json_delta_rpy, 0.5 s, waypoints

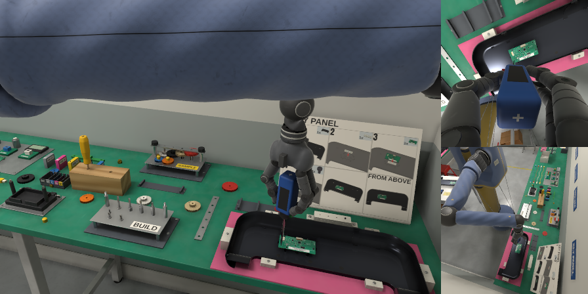R 590 -615 165, -1 -2 -100, -33 -94 2, 36, tips 0 -28 176, 15 30 178, -15 30 178. Base. Camera -143 -681 680, 84 29 -45, 33 -94 2

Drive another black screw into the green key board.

{"arm": {"position": {"x": -0.5, "y": -0.2, "z": -4.2}, "grip": 0.14, "thumb": {"thumb_x": 0.0, "thumb_y": 27.5, "thumb_z": -10.8}, "index": {"index_x": 0.0, "index_y": -22.9, "index_z": -7.9}, "middle": {"middle_x": 0.0, "middle_y": -22.8, "middle_z": -7.1}}}
